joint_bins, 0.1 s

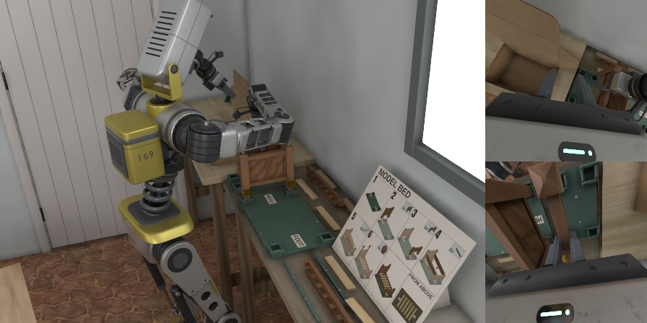R joints 78 -8 -81 65 -105 95 -91, 447 106 155, 0 0 -100, 29 96 0, 15. L joints 61 78 -41 130 -109 81 44, 441 299 315, 64 -6 -76, -9 -100 0, 38. Torso joints 446. Base. Camera -493 -1311 933, 46 77 -44, 84 -54 -6

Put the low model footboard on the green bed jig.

136 131 133 127 133 134 128 0 128 128 128 128 128 128 128 87 128 128 128 128
